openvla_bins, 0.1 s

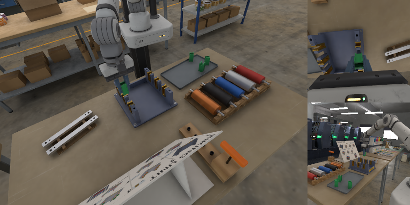R -118 -57 614, 9 68 73, -85 44 -30, 22. Base. Camera 552, -9 -68 -73

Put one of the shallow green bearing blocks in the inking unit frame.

129 133 133 128 128 128 1 128 128 128
